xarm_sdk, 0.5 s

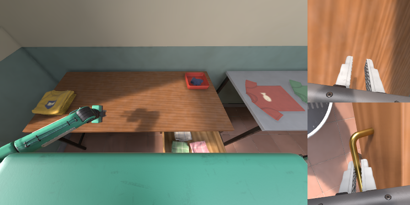R 155 -290 691, 47 0 -88, 88 1 47, 10. L 506 366 865, 53 0 -85, 85 0 53, 22. Base. Head 0 54. Camera 124 0 1538, 58 0 -81, 0 -100 0
right.set_servo_cartesian([154.7, -289.8, 690.7, 151.8, 0.1, 90.6])
right.set_gripper_position(76)
left.set_servo_cartesian([506.0, 366.2, 865.2, 148.2, 0.2, 89.9])
left.set_gripper_position(169)
base.move(0.0, 0.0, 0.0)
head.move(0.0, 54.3)

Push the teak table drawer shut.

right.set_servo_cartesian([199.2, -289.5, 692.0, 149.0, -0.1, 89.6])
right.set_gripper_position(40)
left.set_servo_cartesian([506.3, 366.2, 864.9, 148.2, 0.2, 89.9])
base.move(-0.2, 0.0, 0.0)
